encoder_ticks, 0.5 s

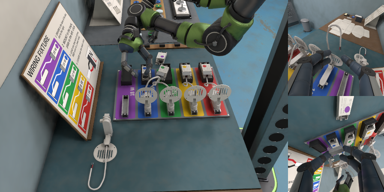R joints 6 -2 101 -146 69 9, 486 -123 137, -14 63 -76, -98 3 20, 22, tips 0 -20 145, 12 24 147, -12 15 145. L joints -30 16 76 111 106 27, 465 185 197, -43 75 -50, 85 52 6, 24, tips 0 21 145, 12 -20 147, -12 -20 146. Torso joints 743. Base. Camera 339 898 764, 12 -72 -69, -99 -14 -3
2121,2021,3198,385,2834,2153,22,0,-20,145,12,24,147,-12,15,145,1707,2227,2911,3307,3251,2359,24,0,21,145,12,-20,147,-12,-20,146,743,0,0,2048

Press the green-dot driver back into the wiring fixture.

2121,2022,3197,385,2835,2153,7,0,-13,143,12,13,144,-12,15,145,1541,2072,3226,3586,3079,2429,25,0,22,145,12,-20,147,-12,-21,146,743,0,0,2048
